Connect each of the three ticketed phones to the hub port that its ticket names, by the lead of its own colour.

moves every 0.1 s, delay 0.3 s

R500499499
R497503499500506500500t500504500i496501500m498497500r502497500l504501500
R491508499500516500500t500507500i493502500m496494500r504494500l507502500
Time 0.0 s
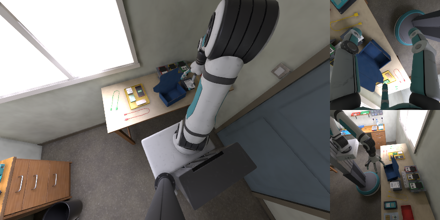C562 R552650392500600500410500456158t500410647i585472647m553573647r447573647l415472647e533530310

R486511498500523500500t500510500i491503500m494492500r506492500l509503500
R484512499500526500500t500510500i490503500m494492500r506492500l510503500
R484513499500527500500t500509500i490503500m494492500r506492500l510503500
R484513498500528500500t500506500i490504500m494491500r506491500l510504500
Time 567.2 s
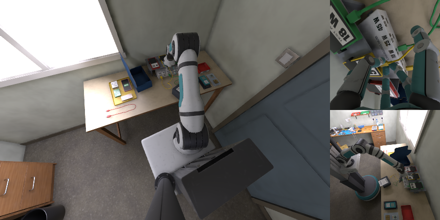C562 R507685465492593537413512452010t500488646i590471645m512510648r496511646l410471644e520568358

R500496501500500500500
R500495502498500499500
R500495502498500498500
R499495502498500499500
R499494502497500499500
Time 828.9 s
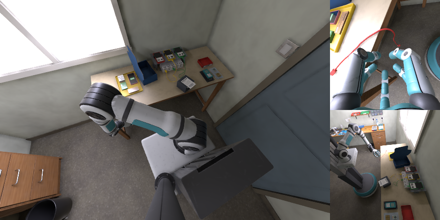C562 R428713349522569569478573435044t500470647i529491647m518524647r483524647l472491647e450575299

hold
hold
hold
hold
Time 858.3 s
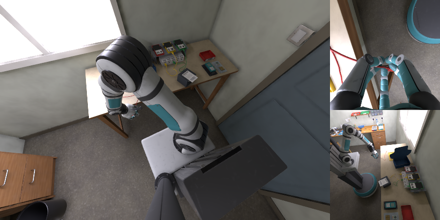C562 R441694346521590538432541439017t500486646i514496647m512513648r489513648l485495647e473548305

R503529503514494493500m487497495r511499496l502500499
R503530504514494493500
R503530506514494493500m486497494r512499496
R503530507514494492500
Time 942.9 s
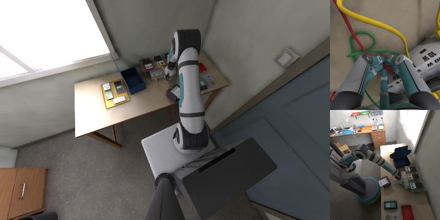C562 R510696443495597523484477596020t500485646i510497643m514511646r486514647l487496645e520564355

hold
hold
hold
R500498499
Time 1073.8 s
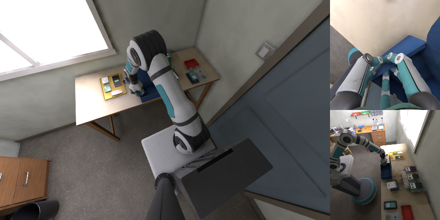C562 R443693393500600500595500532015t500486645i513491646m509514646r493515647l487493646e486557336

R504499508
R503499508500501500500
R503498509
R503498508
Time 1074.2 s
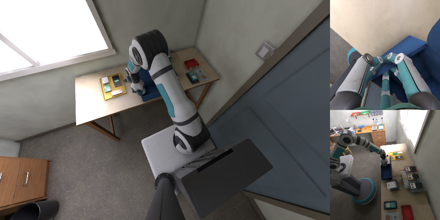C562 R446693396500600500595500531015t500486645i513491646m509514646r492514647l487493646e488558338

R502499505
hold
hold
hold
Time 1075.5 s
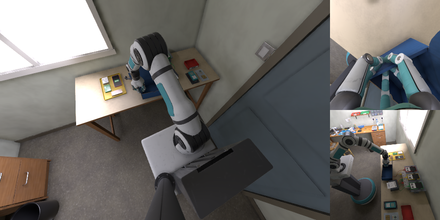C562 R445693403501600500595500531015t500486645i513492646m508515646r492514647l487492646e487561341

R501499502500498501500
R500499504500496501500
R499499504500495500500
R499499503500495500500l502504499
R499499501t500495501i503501500m503499499r499499499l497503500
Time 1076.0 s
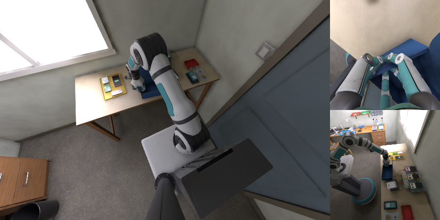C562 R445693404500600500595500533015t500486645i513493646m508515646r492514647l487492646e487562342

R499499500t500487502i512498501m508506500r494507500l488500501
Rt500483501i517497501m511510500r490512500l483498501
Rt500486501i516496501m511510501r490513500l482498501
R501499499t500492500i510497500m507508500r493509500l486499500
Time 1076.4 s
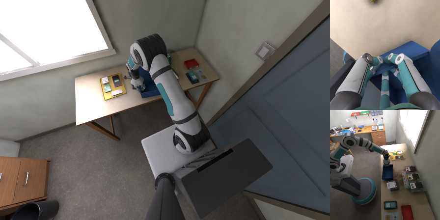C562 R444694405500600499593500537018t500484646i514493646m508516646r491514647l487491646e487563342

Rm503504500r497504500l494500500
Rl499500500
hold
R501497499t500498500i502500500m501501500r499501500l499500500
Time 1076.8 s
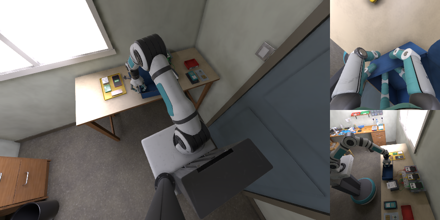C562 R443694405500600500593500538049t500468647i531490647m519526646r481526646l468489646e487563342

R501490499t500495500i504499500m503504500r497504500l496499500
R501482498
R501478498i503499500
R501478498
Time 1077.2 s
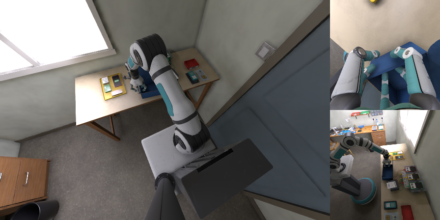C562 R443692405500600499593500538053t500465647i533489646m521528646r480528646l467489646e487562341

R503478496t500496500i504499500m502503500r498503500l496499500
R506477492t500493500i507498500m504505500r496506500l493498500
R512474485t500490500i510497500m506508500r494508500l490497500
R518471479t500491500i510497500m506508500r494508500l490497500
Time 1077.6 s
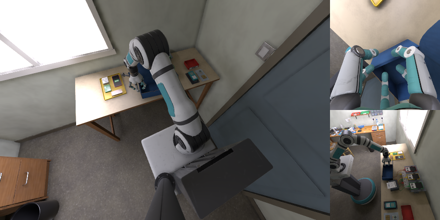C562 R443683404500600500593500538061t500461647i536488646m523531646r477531647l464488646e489557338

R521470475t500494500
R521471474m502503500
R521471475i501499500
R521471475
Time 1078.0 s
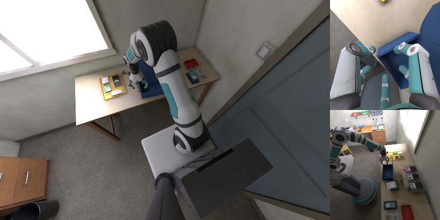C562 R449673397500600500593500538080t500451647i546485647m528539647r472539647l454485646e494549332

R520473476
R517476480
R511485488
hold
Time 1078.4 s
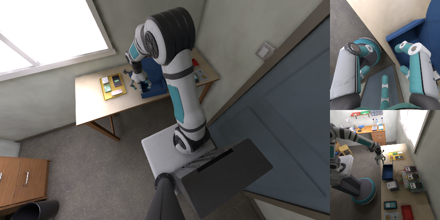C562 R457661386500600500593500538084t500450647i548484646m530540646r471540647l452485646e502538320

hold
hold
hold
hold
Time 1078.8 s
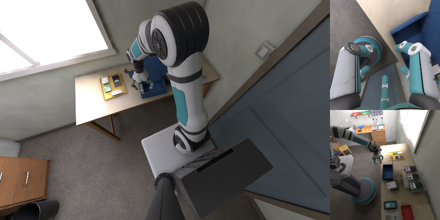C562 R460656382500600500593500538084t500450647i548484646m530540646r471541647l452485646e507534314

hold
hold
hold
hold
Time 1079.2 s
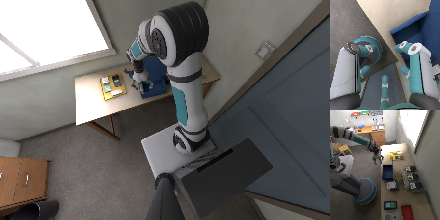C562 R460656382500600500593500538084t500450647i548484646m530540646r471541647l452485646e507534314

hold
hold
hold
hold
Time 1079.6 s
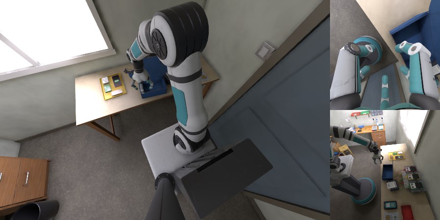C562 R460656382500600500593500538084t500450647i548484646m530540646r471541647l452485646e507534314

done
